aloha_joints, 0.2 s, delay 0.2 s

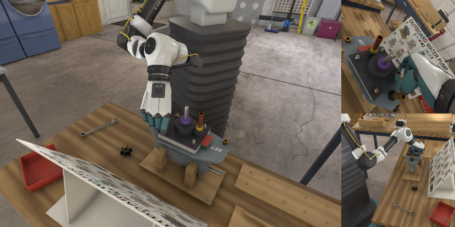R joints -4 42 110 17 -73 43, 429 -449 197, 0 0 -100, 88 -48 0, 1, tips 18 35 105, 18 57 108, 7 45 62, -10 42 56, -22 42 51. Torso joints 450. Base. Camera 797 -609 562, -71 35 -61, 44 90 1
[-0.066, 0.726, 1.914, 0.303, -1.276, 0.752, 0.01, 0.018, 0.035, 0.105, 0.018, 0.057, 0.108, 0.007, 0.045, 0.062, -0.010, 0.042, 0.056, -0.022, 0.042, 0.051, 0.450, 0.000, 0.000, 0.000]

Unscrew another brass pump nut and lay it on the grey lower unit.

[-0.065, 0.748, 1.937, 0.319, -1.297, 0.767, 0.00, 0.019, 0.040, 0.103, 0.019, 0.051, 0.105, 0.007, 0.045, 0.062, -0.010, 0.043, 0.056, -0.021, 0.041, 0.052, 0.450, 0.000, 0.000, 0.000]
